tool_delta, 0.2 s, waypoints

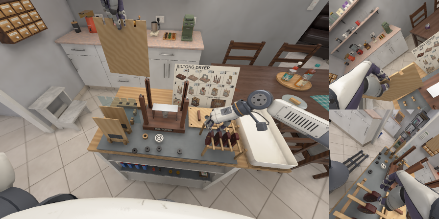R 237 507 308, 0 100 0, -99 0 11, 22, tips 15 28 124, 24 65 125, 6 65 125, -10 40 66, -22 39 60. L -168 146 542, 1 100 0, -11 0 -99, 0, tips 15 -39 124, 25 -52 126, 7 -53 125, -9 -35 64, -21 -41 53. Base. Head 6 50. Camera 691, 0 76 65, 100 0 0

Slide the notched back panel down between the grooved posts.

R500500500500500500501t500501499i500499500m500501500r500500499l500500499 L560493500500499499500t502479491i497510496m499509495r500500500l500500500 B500500500
